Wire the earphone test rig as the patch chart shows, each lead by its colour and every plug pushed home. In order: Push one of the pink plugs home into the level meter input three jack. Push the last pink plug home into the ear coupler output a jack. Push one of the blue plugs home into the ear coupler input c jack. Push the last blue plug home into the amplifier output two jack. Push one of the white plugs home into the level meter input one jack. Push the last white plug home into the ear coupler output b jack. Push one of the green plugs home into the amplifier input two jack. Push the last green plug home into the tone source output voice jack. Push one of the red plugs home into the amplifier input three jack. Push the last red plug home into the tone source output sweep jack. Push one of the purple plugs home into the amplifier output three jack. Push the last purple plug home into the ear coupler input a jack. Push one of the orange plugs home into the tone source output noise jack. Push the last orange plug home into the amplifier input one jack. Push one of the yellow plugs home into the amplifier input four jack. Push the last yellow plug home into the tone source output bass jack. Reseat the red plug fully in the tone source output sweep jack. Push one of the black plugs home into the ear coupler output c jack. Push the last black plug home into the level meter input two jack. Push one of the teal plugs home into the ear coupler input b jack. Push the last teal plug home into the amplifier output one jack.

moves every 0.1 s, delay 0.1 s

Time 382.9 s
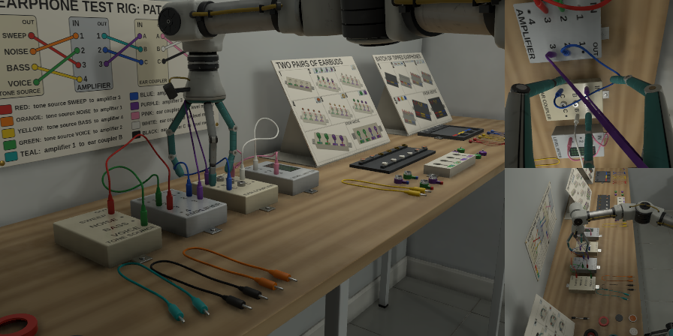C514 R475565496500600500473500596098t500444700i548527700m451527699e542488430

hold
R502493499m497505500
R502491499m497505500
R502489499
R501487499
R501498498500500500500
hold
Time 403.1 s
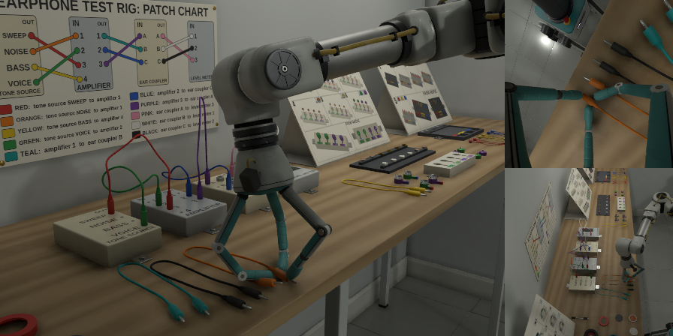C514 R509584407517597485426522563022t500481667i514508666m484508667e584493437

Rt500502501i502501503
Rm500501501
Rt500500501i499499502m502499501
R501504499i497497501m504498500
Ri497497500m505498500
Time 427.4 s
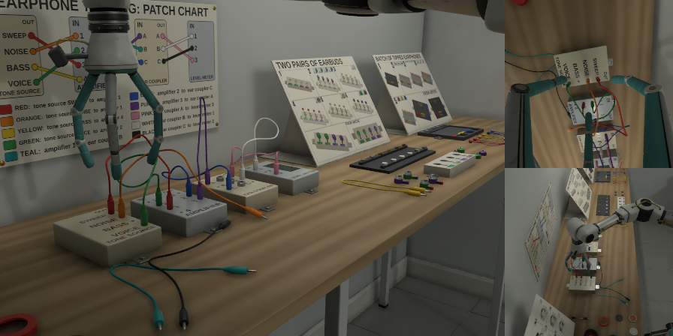C514 R445548447500600500483500598099t500444700i549528700m452527699e535479426

R501498499
hold
Rm499503501
hold
hold
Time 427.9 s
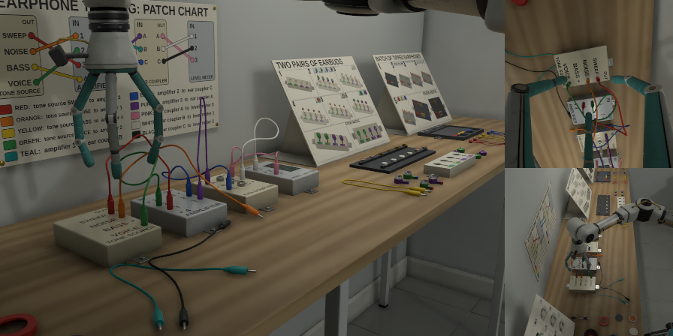C514 R445548447500600500483500599099t500444700i549528700m452528700e536479426

Rm498503500
Rm498503499
hold
hold
hold
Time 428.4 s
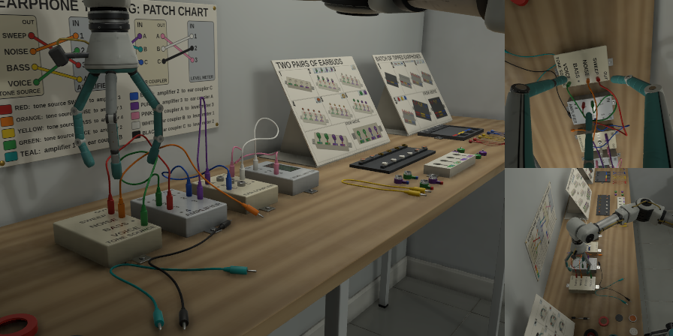C514 R445548447500600500483500599099t500444700i549528700m452528700e536479426

hold
hold
hold
Rm498503499
hold
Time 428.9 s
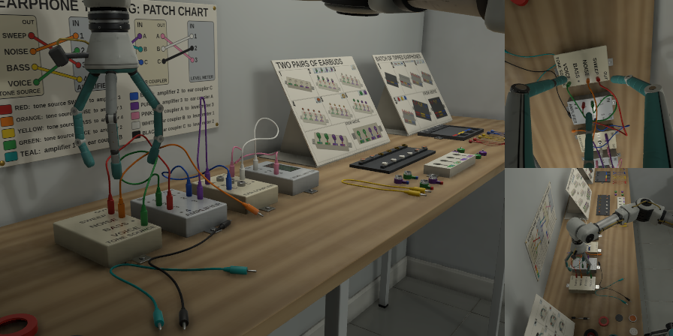C514 R445548447500600500483500599099t500444700i549528700m452528700e536479426

hold
Rm497503500
hold
hold
R500498499500500500500
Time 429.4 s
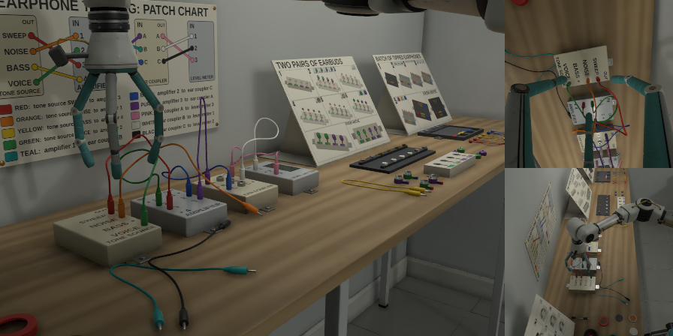C514 R445548447500600500483500599100t500444700i549528700m451528699e536479426

Rm498502500
hold
hold
hold
hold
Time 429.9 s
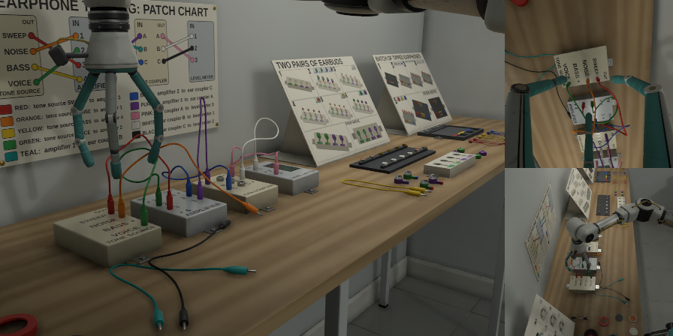C514 R445548447500600500483500599100t500444700i549528700m451528699e535479426

hold
Rm499502500
hold
hold
hold
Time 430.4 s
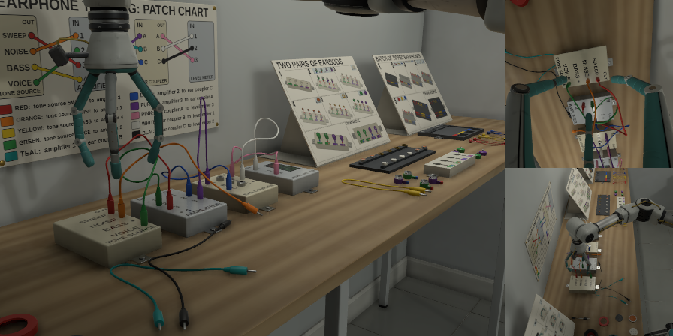C514 R445548447500600500483500599100t500444700i549528700m451528699e535479426

hold
R501495498t500504500i497498499m504498500
R501490498t500510500i492495499m509495500
R504482498t500512500i490494500m511494500
R508477498t500512492i489494495m511494492
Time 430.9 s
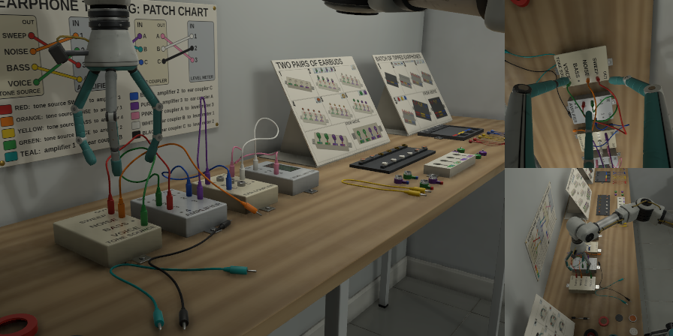C514 R445547447500600500483500599086t500451700i544525699m458524699e536478426

R518476499t500512479i490494484m510494480
R529477499t500512470i490494473m510494470e528488509
R542482499t500511478i491495475m509495478
R552488498t500511490i491495485m508495489
R559495499500500500500t500510498i491495495m508495498
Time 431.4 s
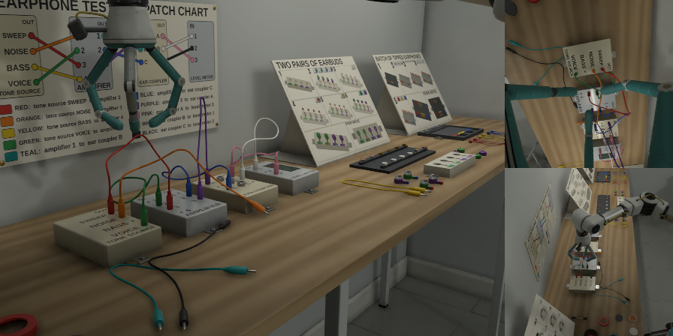C514 R455538447500600500483500599044t500472668i525514670m476514669e543474429

R561500500t500506499i495497499m505497499
R559505504t500505500i496497500m505498500
R555510508t500502499i498499499m502499499
R548517515t500507496i491495495m509495495e544512507
R543523521t500501500i499500500m501499500e539514505
